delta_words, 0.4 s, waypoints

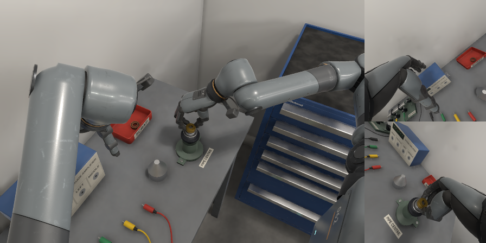R 37 662 537, -1 100 0, -99 -1 15, 16, tips 10 32 122, 25 67 124, 6 61 122, -13 41 57. L -179 484 357, 0 100 0, 85 0 -53, 96, tips 17 13 122, 29 -106 123, 6 -107 125, -18 -107 121. Base. Camera 1633, 1 77 64, 100 -1 0

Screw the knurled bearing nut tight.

R near 4 cw 4 close 15t517525490i499483494m500495499r500502499 L right 1 near 2 tipaway 0 B500500500
